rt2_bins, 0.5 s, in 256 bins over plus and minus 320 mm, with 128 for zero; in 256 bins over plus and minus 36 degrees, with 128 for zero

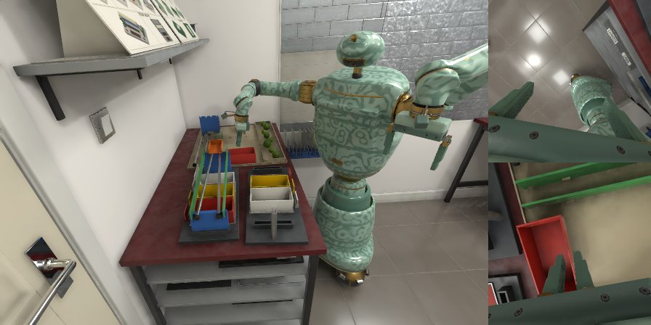R 469 -376 89, 14 -10 -99, -57 -82 0, 15. L 384 331 249, 1 0 -100, 0 -100 0, 110. Base. Camera 1091 498 592, -52 -70 -50, -78 62 -6

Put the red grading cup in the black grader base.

0 128 128 116 128 128 128 220 128 128 128 128 128 128 0 128 128 128
